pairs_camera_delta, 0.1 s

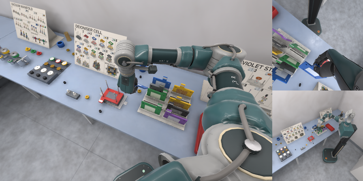R -4 -26 616, 27 -4 96, -32 94 13, 0, tips 16 41 124, 24 55 125, 7 54 126, -10 42 56, -22 41 51. Base. Head -27 55. Camera 717, 0 -57 -82

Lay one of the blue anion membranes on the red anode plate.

position x=-33 y=+5 z=+5 rotation rx=+9.4 ry=+3.2 rz=-2.3 thumb thumb_x=+6 thumb_y=+39 thumb_z=-23 index index_x=-5 index_y=-21 index_z=-10 middle middle_x=-2 middle_y=-21 middle_z=-12 ring ring_x=+0 ring_y=+0 ring_z=+0 little little_x=+1 little_y=-1 little_z=+1 | base forward=+0 left=+0 turn_left=+0.0
